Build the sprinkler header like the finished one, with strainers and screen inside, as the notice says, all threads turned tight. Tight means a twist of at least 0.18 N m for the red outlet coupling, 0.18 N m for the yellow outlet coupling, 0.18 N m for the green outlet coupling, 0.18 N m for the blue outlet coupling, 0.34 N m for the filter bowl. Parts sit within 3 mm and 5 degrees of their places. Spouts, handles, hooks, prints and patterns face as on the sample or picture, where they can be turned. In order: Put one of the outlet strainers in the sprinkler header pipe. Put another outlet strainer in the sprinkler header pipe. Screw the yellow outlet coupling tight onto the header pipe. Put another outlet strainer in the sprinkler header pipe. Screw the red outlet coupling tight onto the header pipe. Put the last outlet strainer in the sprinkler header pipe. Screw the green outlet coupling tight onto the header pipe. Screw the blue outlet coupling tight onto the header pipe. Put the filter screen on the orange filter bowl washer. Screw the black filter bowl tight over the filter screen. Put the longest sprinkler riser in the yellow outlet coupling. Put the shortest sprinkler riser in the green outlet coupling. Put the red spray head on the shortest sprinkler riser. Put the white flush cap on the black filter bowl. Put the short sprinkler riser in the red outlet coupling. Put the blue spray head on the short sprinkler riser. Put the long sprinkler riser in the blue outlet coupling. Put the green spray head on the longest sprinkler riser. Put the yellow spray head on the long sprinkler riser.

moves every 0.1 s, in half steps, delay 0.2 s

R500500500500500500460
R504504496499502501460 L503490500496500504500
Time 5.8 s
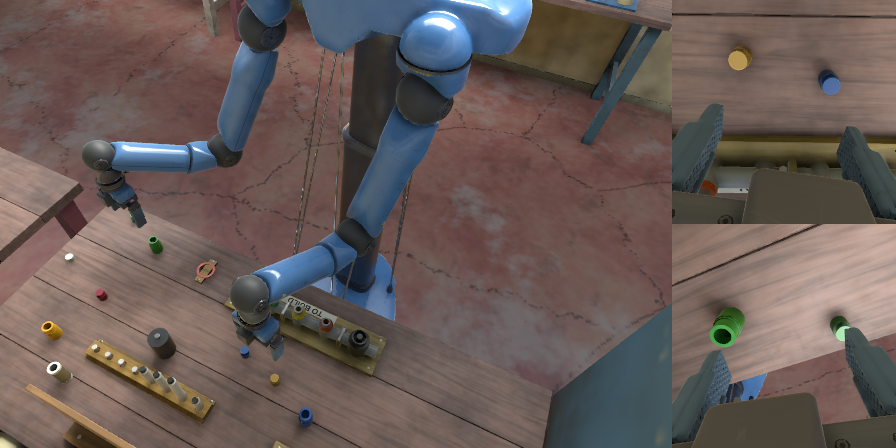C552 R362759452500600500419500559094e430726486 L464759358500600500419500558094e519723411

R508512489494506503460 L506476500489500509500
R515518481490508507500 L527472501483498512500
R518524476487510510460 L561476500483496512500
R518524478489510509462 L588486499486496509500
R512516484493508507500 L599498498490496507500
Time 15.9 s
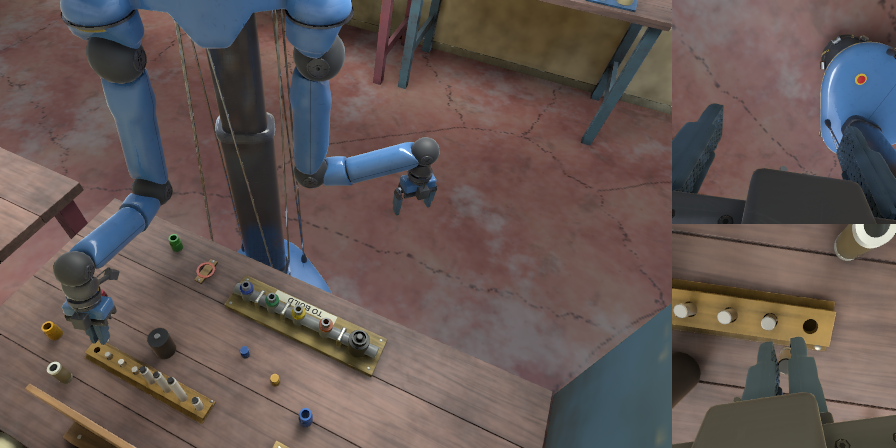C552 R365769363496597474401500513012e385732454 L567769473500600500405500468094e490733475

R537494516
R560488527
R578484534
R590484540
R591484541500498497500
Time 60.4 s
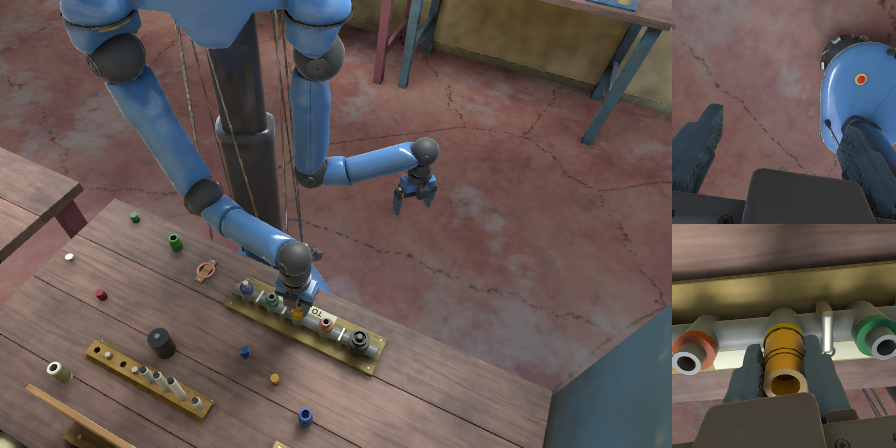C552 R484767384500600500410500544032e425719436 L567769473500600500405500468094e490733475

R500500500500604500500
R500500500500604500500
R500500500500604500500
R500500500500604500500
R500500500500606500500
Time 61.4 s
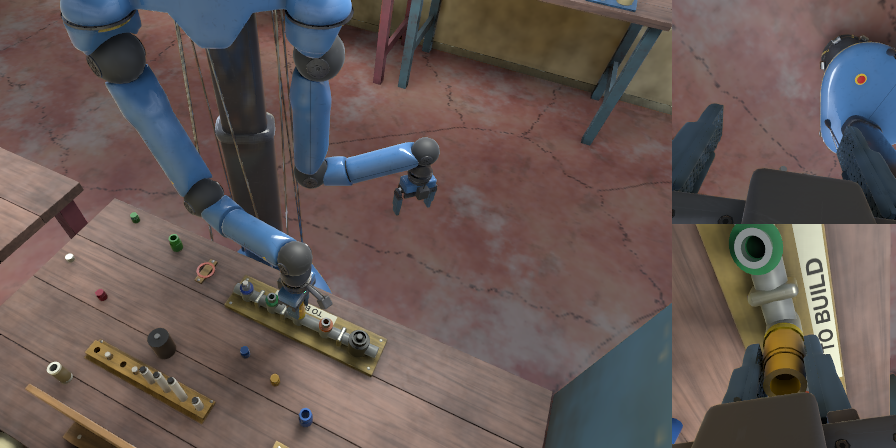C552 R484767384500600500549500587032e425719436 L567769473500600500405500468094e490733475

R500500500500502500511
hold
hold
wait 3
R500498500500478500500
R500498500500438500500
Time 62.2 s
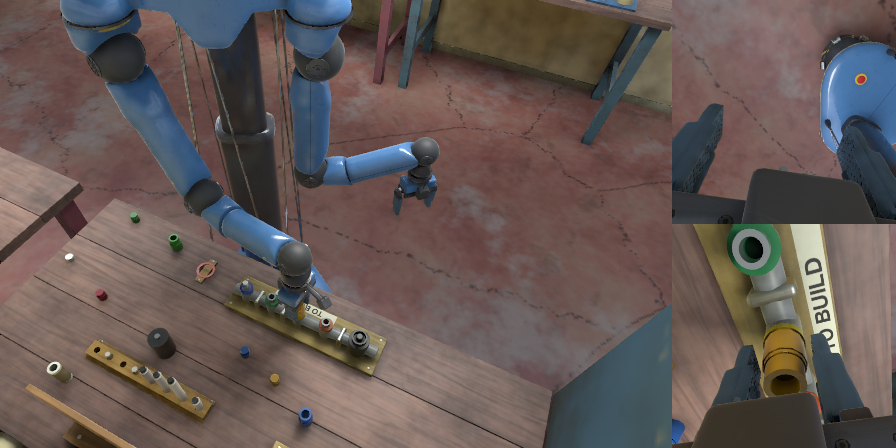C552 R484767384500600500551500586043e425719436 L567769473500600500405500468094e490733475

R500498500500412500500
R499500501500406500500
R500500500500404500500
R500500500500404500500
R500500500500404500500
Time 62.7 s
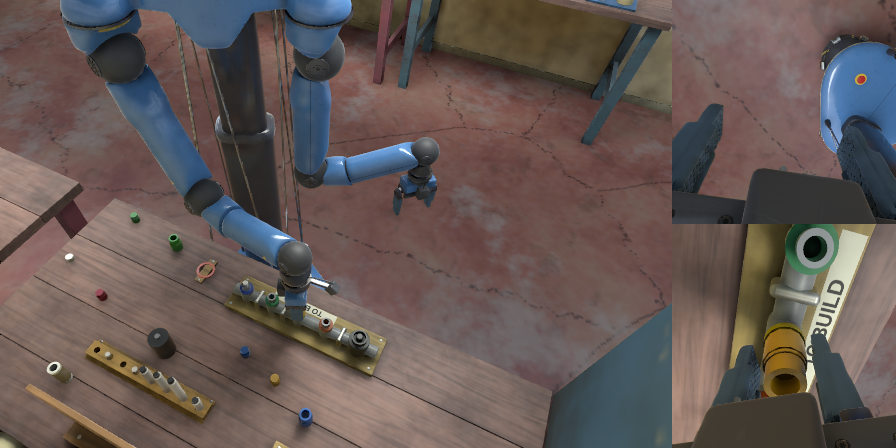C552 R484767385500600500494500600043e425719436 L567769473500600500405500468094e490733475

R500500500500404500500
R500500500500404500500
R500498500500404500500
R499498501500404500500
R499500501500404500500
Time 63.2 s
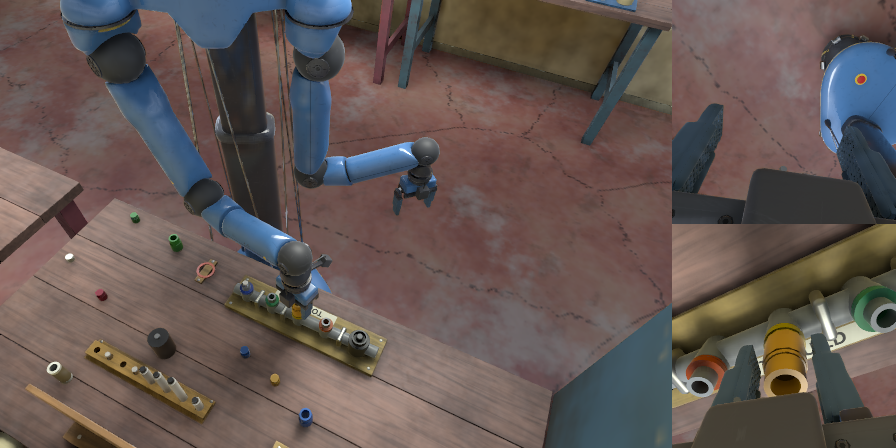C552 R484767384500600500417500555043e425719436 L567769473500600500405500468094e490733475

R500500500500404500500
R500500500500404500500
R500500500500426500500
R500500500500466500500
hold
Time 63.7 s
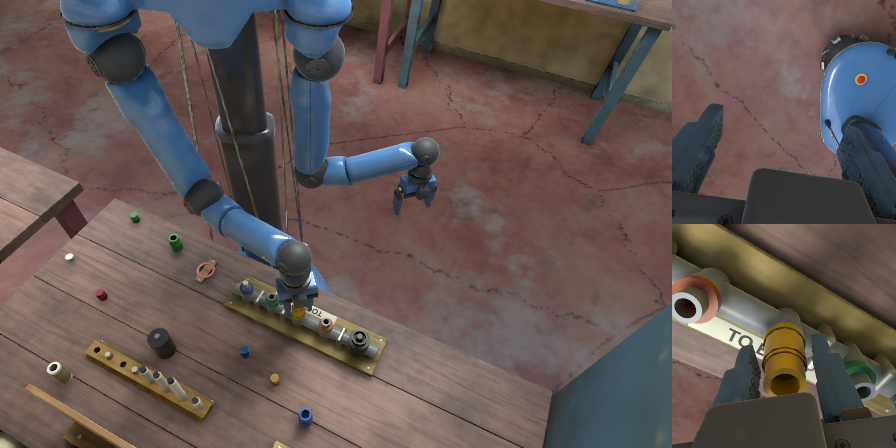C552 R484767385500600500406500466043e425720437 L567769473500600500405500468094e490733475

R500498500500500500500
hold
R500500500500500500460
R500500500500500500460
R500500500500500500460
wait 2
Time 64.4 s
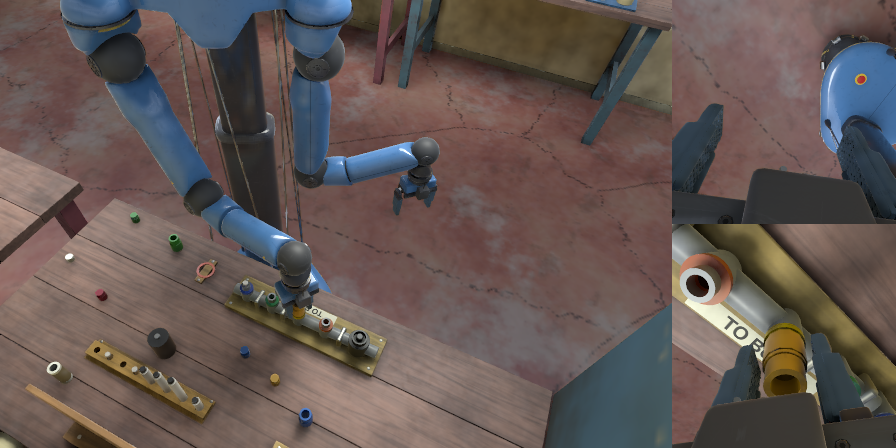C552 R484767384500600500412500452043e425720436 L567769473500600500405500468094e490733475

R500498500500500500467
hold
hold
R500498500500526500500
R500498500500570500500
R499500501500574500500
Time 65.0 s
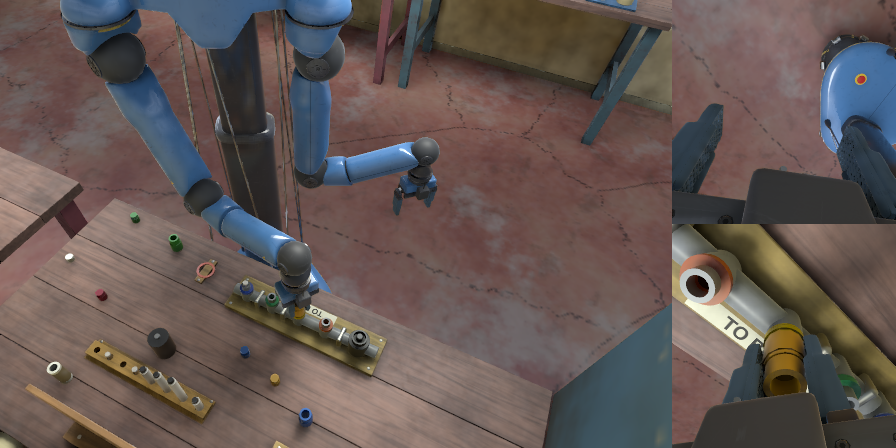C552 R484767384500600500412500452032e425720436 L567769473500600500405500468094e490733475

R499500501500540500500
hold
hold
R500500500500502500514
hold
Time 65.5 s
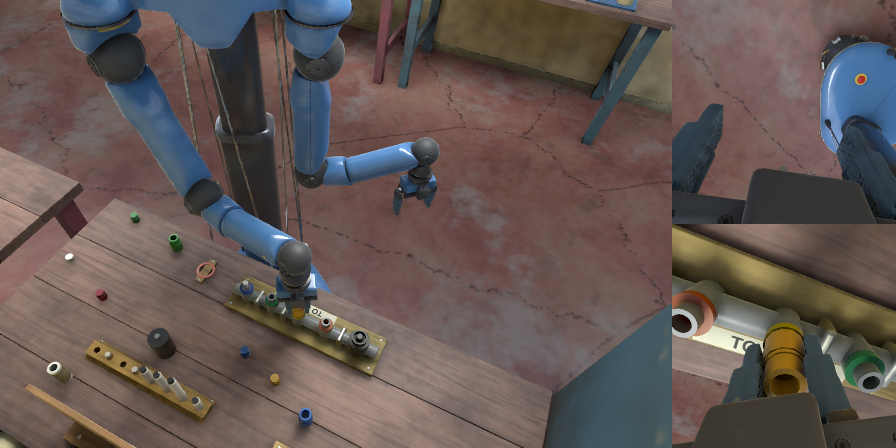C552 R484767385500600500400500491032e425720437 L567769473500600500405500468094e490733475

hold
hold
R500494500
R500472500
R499448499
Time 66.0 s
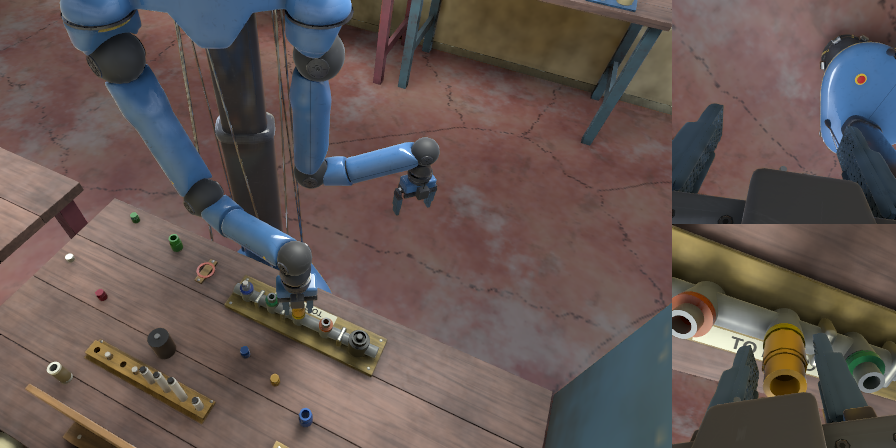C552 R484767384500600500400500492046e425720437 L567769473500600500405500468094e490733475

R487432493492498500500
R473426488482496499500
R456440479475494498500
R442456471470494496500
R427468466470490496500
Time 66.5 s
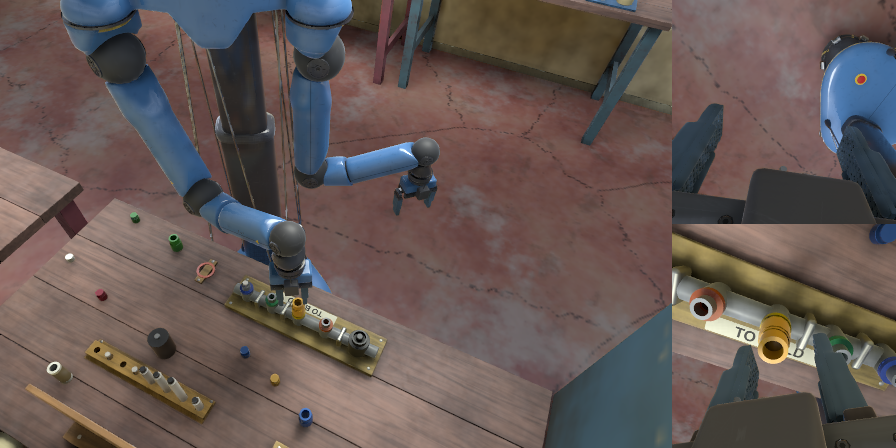C552 R481751382501599490401500490046e424720437 L567770473500600500405500468094e490733475

R415472462472488498500
R407478460477488498500
R407484460484488499500
R407490463492488500500
R406494465496486499500
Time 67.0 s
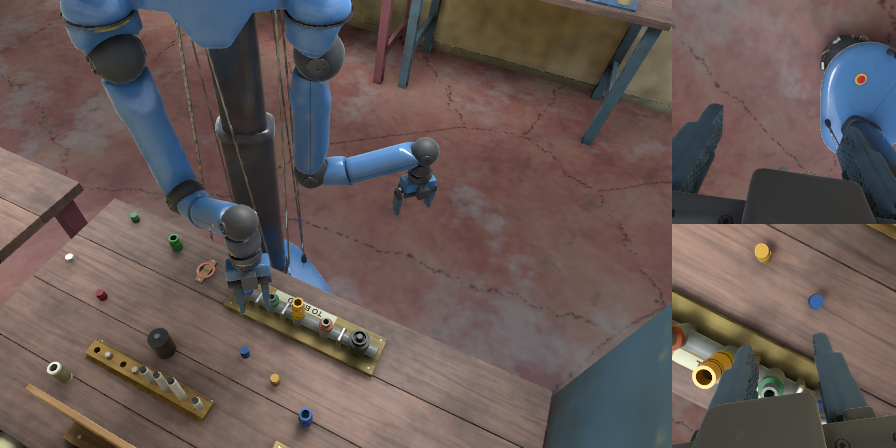C552 R458743372507594466402500479046e410727444 L567769473500600500405500468094e490733475

R406498465497486500500
R408500466499488501500
R406502468501488501500
R405504466501488501500
R406512465503488503500
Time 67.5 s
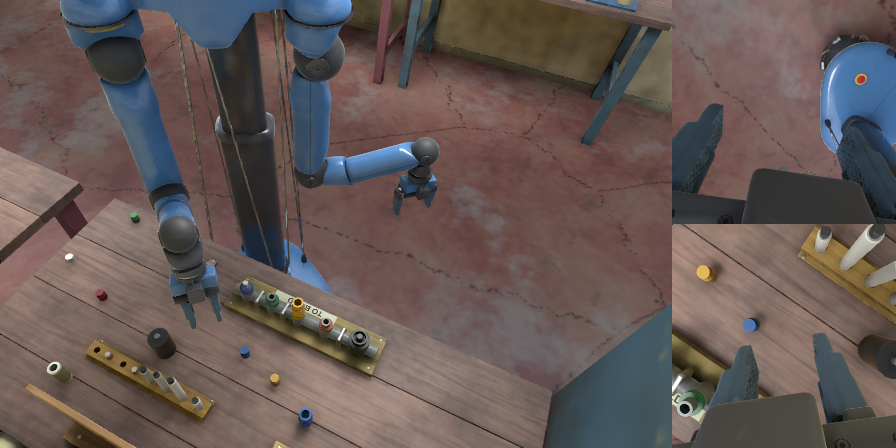C552 R432742362513593465406500467046e399730445 L567769473500600500405500468094e490733475

R409522468507488504500
R412534470511488505500
R416546474514488508500
R423560479517490511500
R430570483521492512500
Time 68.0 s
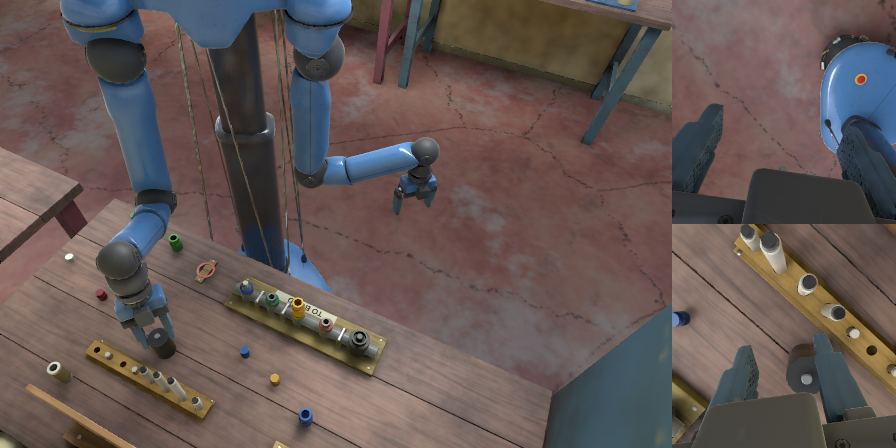C552 R406748353514595473411500455046e392729441 L567769473500600500405500468094e490733475

R439578485524494515500
R447580488524494515500
R460566492519496512500
R476544496513496510500
R487522499509498506500
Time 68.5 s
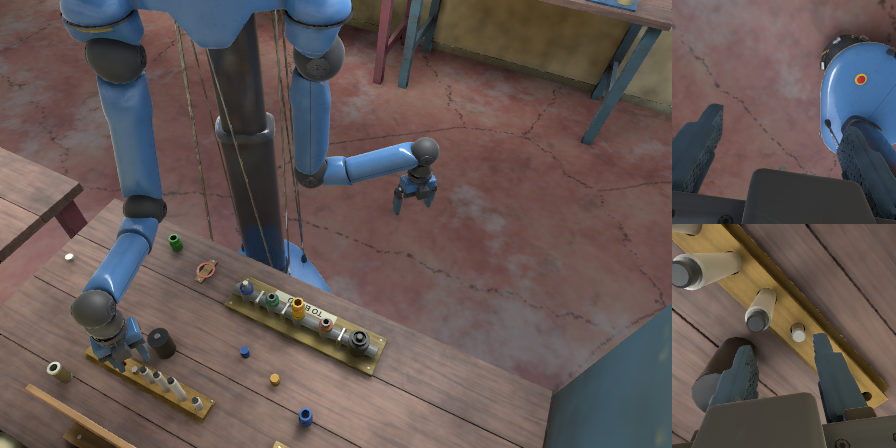C552 R389769349504600495414501449046e388726431 L567769473500600500405500468094e490733475

hold
hold
hold
R503514500499500501480
R501528499
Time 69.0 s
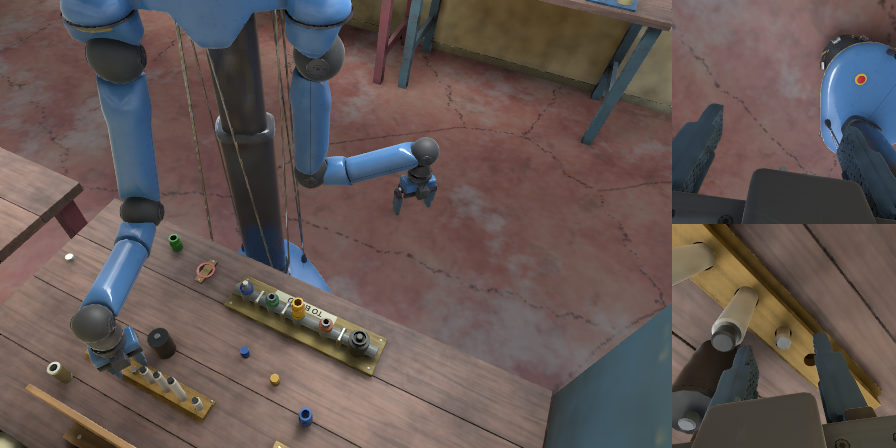C552 R386773349500600501415500448046e387724428 L567769473500600500405500468094e490733475

R500528500
R500520500
R501512501
hold
hold
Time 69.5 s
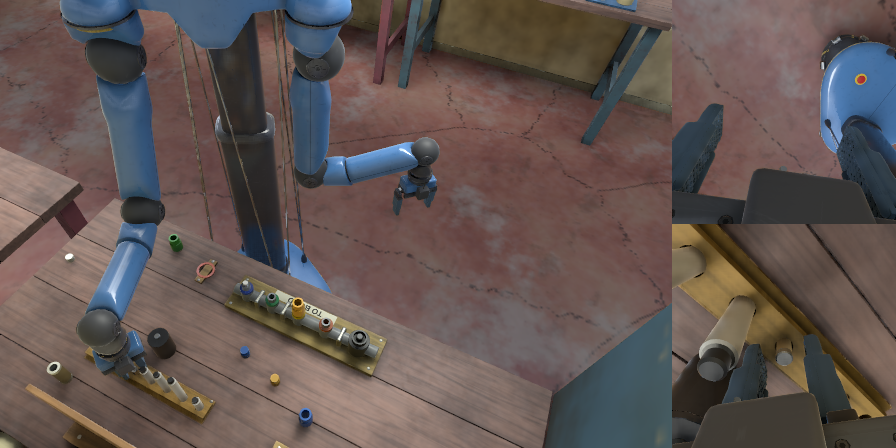C552 R387779349500600500415500448026e388724428 L567769473500600500405500468094e490733475

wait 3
R500498500499500499483
hold
R499500501500500500500
hold
R500500500
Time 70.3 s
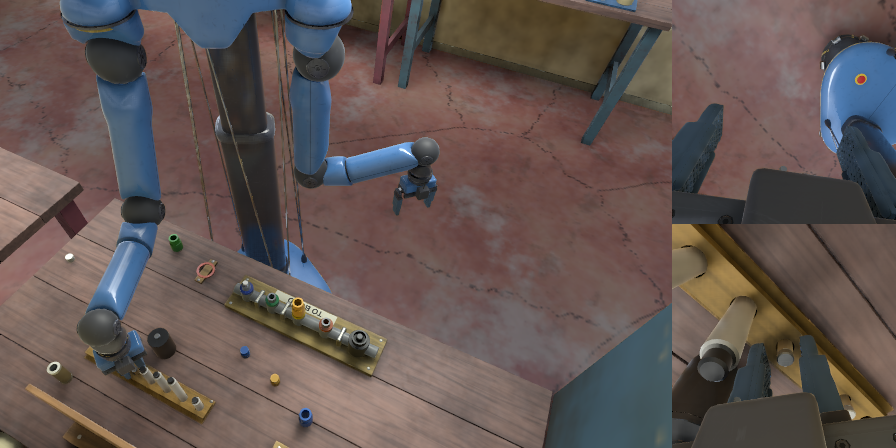C552 R387779349500600499415500448026e388725429 L567769473500600500405500468094e490733475

hold
R500484500
R500456500500500500496
R501442501
R504442501
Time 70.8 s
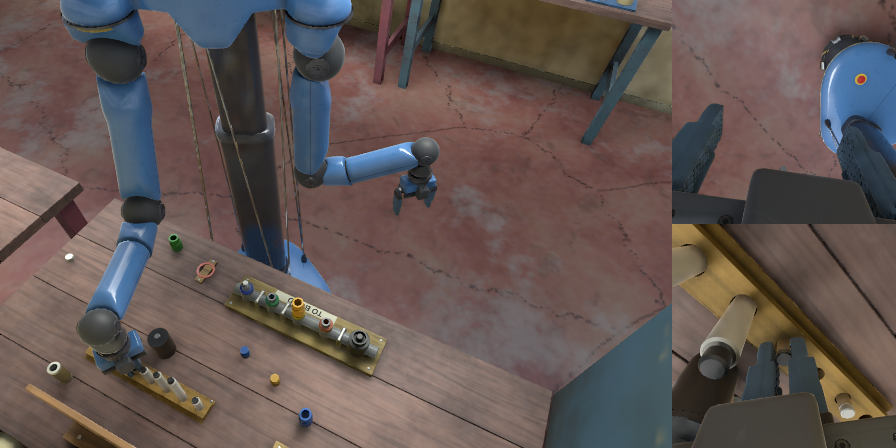C552 R387778349500600500415500448012e388724429 L567769473500600500405500468094e490733475

R504458501
R501482499
R500496500
hold
R500500500
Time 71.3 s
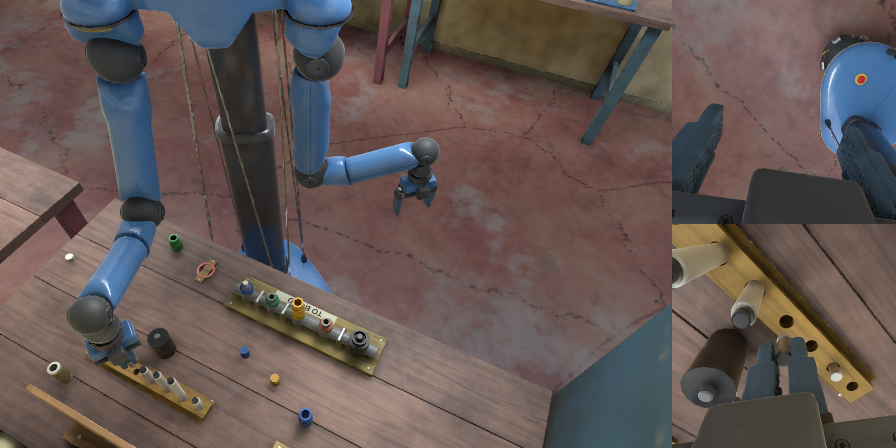C552 R387766349500600500415500448012e388724427 L567769473500600500405500468094e490733475

R500486500497500497500
R501458499490500493500
R518440504486500492500
R544434512486500492500
R571450519491498494500
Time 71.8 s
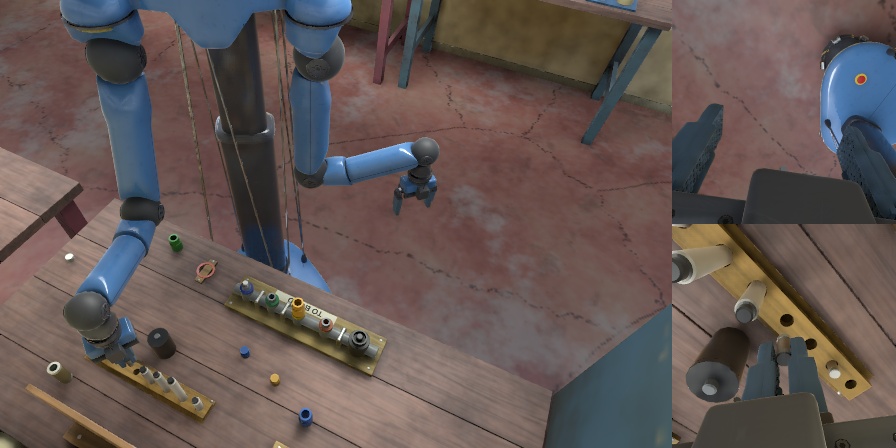C552 R388762349502600496415500448012e387724428 L567769473500600500405500468094e490733475

R591478521
R601498522503498500500
R602504524504498501500
R601504522
R599502524503500500500
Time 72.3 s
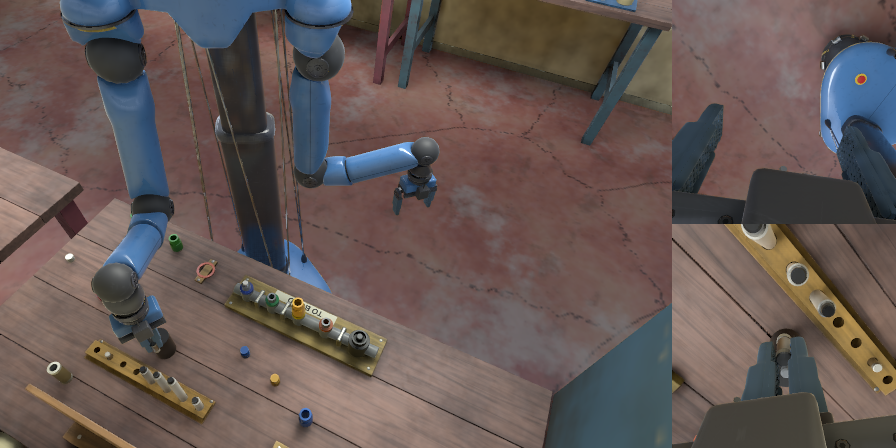C552 R408752354506599490415500447012e393726432 L567769473500600500405500468094e490733475

R601502525504498501500
R601502525
R601502522503498500500
R601504522504498501500
R601504522
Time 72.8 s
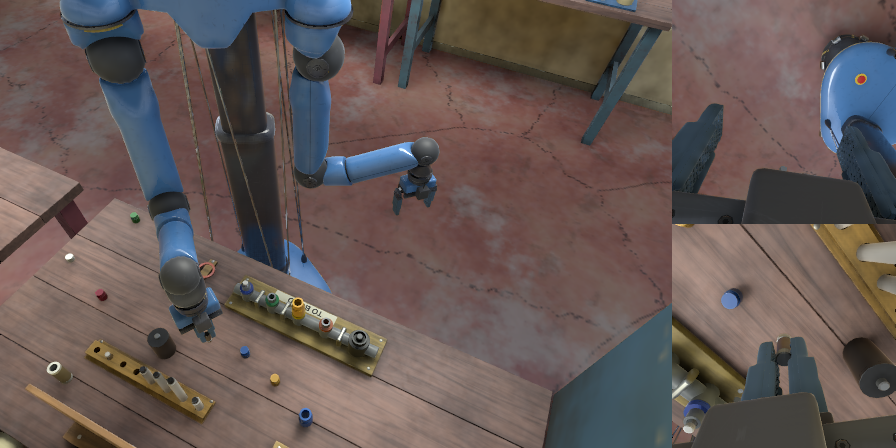C552 R436753360504600493416499446012e404724432 L567769473500600500405500468094e490733475

R601504525503498500500
R599502524503498500500
R599504524504498501500
R599506524
R599508524501498501500
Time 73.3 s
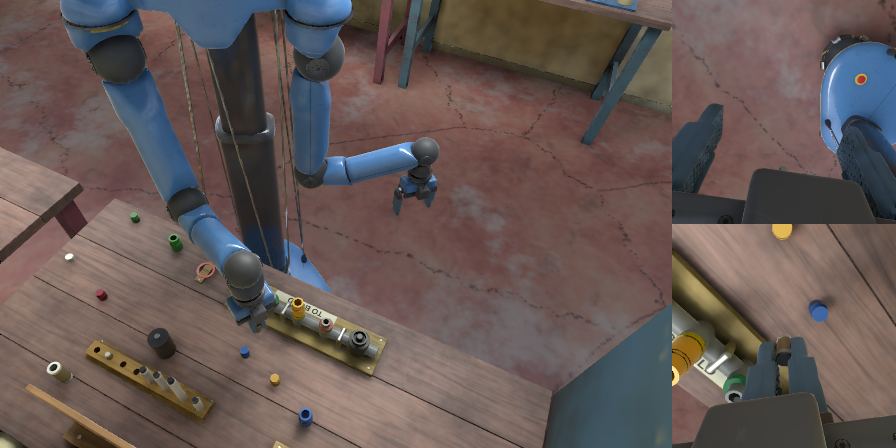C552 R464754367502600496417500444012e417720430 L567769473500600500405500468094e490733475

R599510524503498500500
R599510524503498500500
R587510520503498500500
R564508515
R538504509500500500500
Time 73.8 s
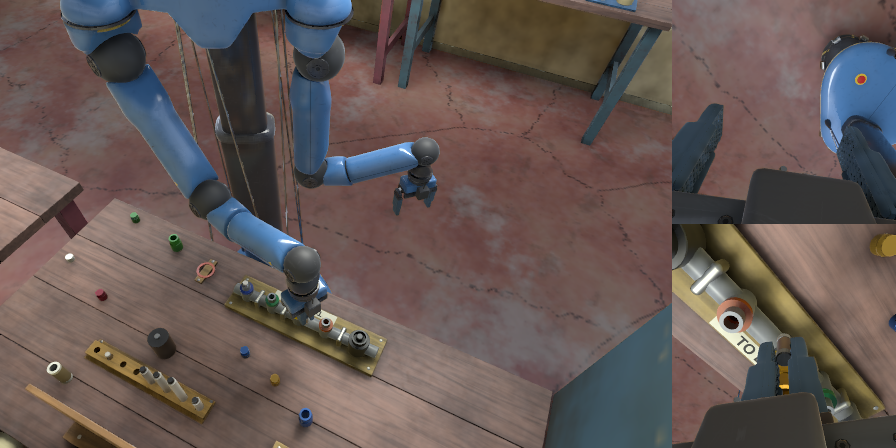C552 R492757374500600499418500443012e434710427 L567769473500600500405500468094e490733475

R516500504
hold
hold
hold
hold
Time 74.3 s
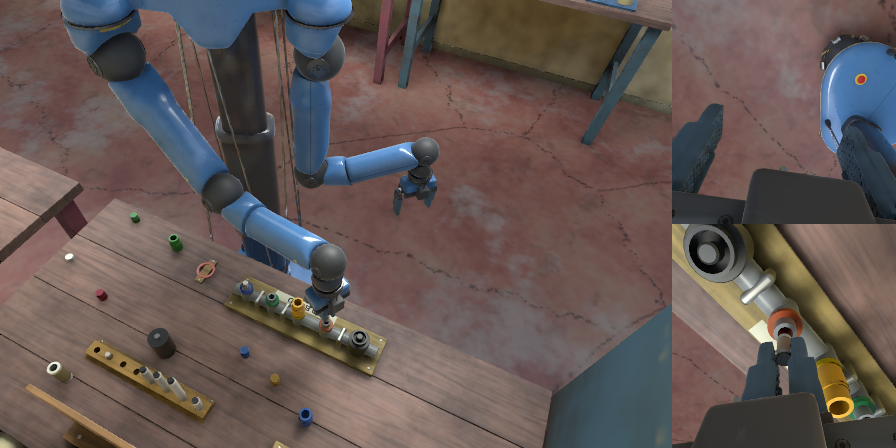C552 R502758376500600499418500443012e440704426 L567769473500600500405500468094e490733475

R500510500
R499520501
R499520501
R500516500
R500516500
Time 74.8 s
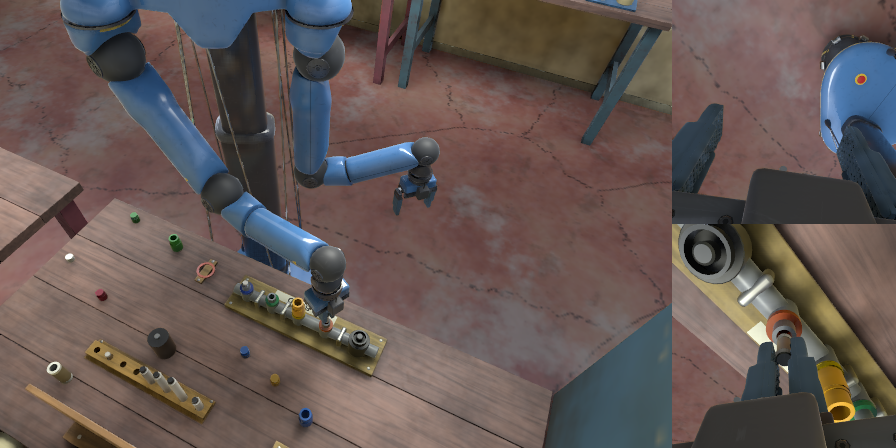C552 R502760376500600500418500443012e440704426 L567769473500600500405500468094e490733475

R500518500
R500518500
R500518500
R500510500
hold
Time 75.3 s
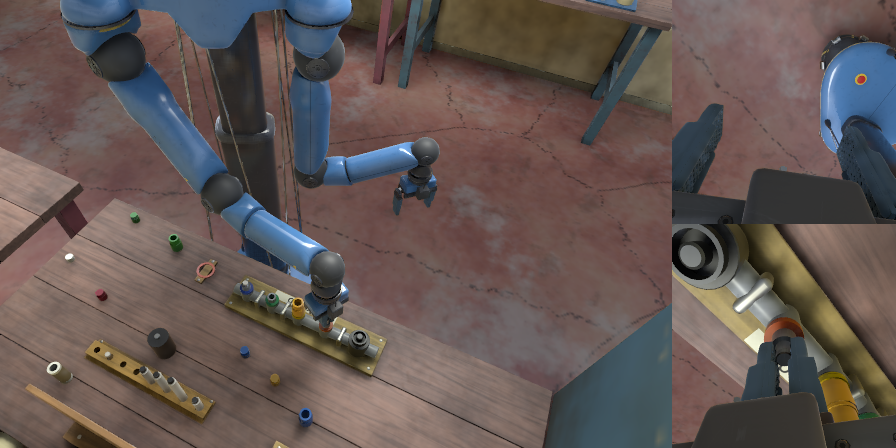C552 R502765376500600500418500443012e440704426 L567769473500600500405500468094e490733475

hold
R499504501501500501539
hold
hold
hold
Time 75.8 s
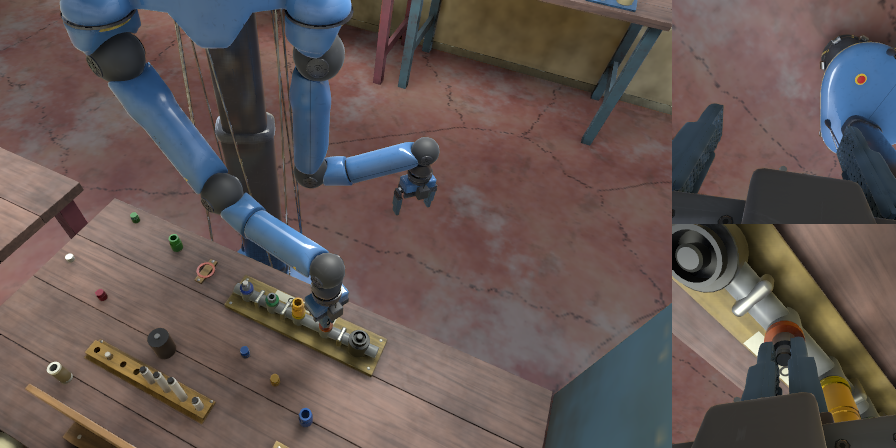C552 R502766376500600500418500443012e440704426 L567769473500600500405500468094e490733475

hold
hold
hold
hold
R497484497
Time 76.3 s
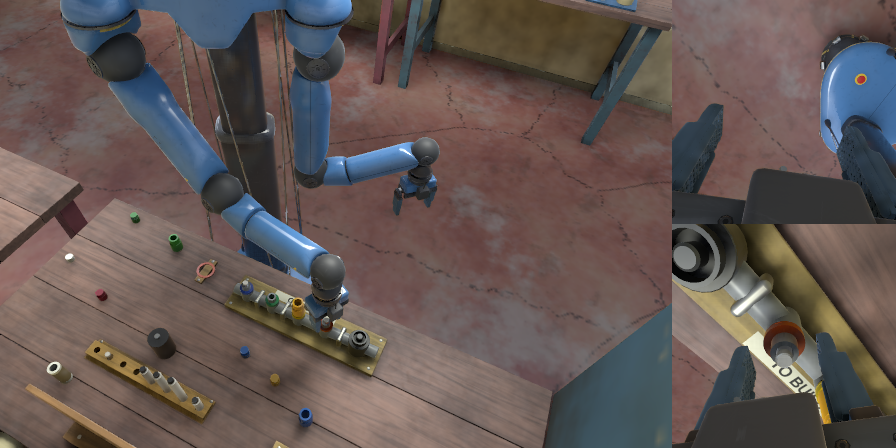C552 R502767376500600500418500443051e440704426 L567769473500600500405500468094e490733475

R493458496499500499500
R472446492496498496500
R439450483490494493500
R416466474486492489500
R403484470484490488500
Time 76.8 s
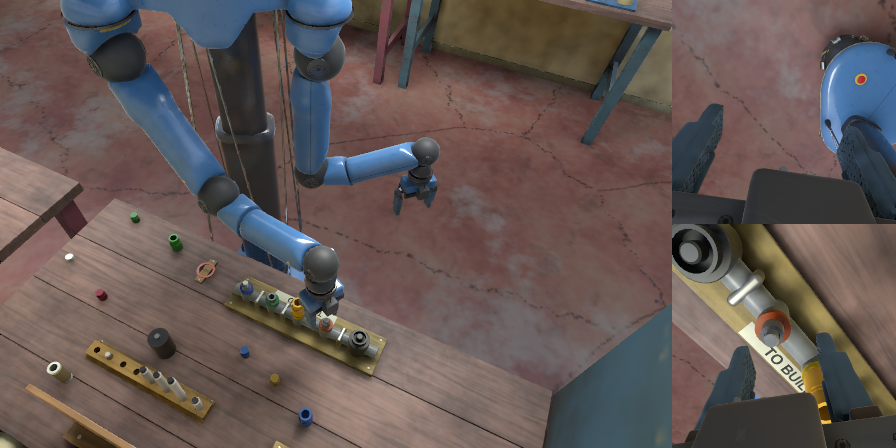C552 R498758374502600497419500442051e437707427 L567770473500600500405500468094e490733475

R399496469484490488500
R399500469484490488500
R399502472486490489500
R399502475487492490500
R398502479490492493500
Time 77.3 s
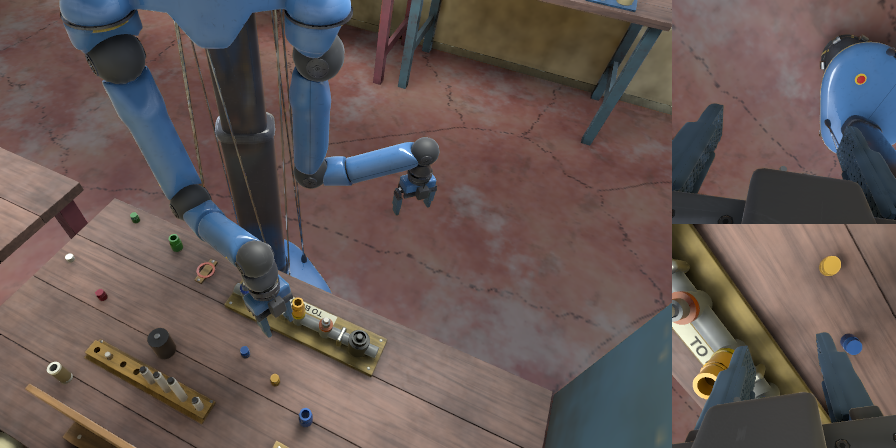C552 R468754365517597482425501433051e412724436 L567769473500600500405500468094e490733475

R396504483491490494500
R398506487496490496500
R397506492497490497500
R395506496500492500500
R395508499501492504500
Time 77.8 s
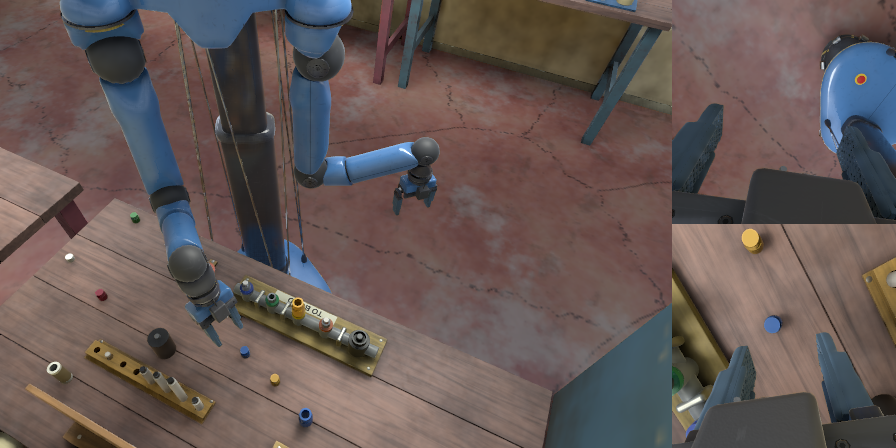C552 R439755361525594478432500427051e398729443 L567769473500600500405500468094e490733475

R395510502503490506500
R395512504504490504500
R394512506504492507500
R394510506504492507500
R394510506504490507500
